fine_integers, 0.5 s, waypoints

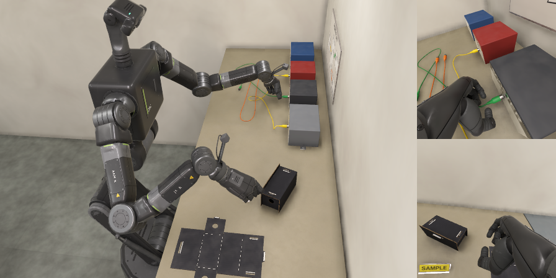R 471 -288 173, 14 40 -91, 94 -34 0, 12, tips 17 28 106, 18 66 107, 6 44 74, -10 40 66, -22 39 60. L 555 509 26, 39 -19 -90, 0 -98 20, 13, tips 18 -27 106, 17 -67 108, 7 -43 74, -10 -41 65, -22 -39 58. Base. Camera 559 -1169 1112, -18 76 -63, 98 18 -7
47051,-28836,17279,-23313,-16329,-5155,1176,1739,2800,10611,1765,6585,10743,599,4366,7427,-986,4036,6586,-2150,3906,5953,55543,50898,2566,28811,581,5772,1260,1763,-2738,10647,1727,-6669,10768,655,-4326,7380,-992,-4110,6478,-2158,-3942,5842,0,0,0

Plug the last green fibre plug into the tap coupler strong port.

46994,-28833,17312,-23312,-16330,-5166,1175,1733,2789,10615,1769,6583,10727,596,4369,7439,-992,4004,6588,-2057,3898,5918,50607,53332,6935,28459,-3399,5460,1193,1713,-2688,10655,1729,-6659,10771,660,-4338,7451,-993,-4016,6545,-2157,-3937,5974,12,-2,1
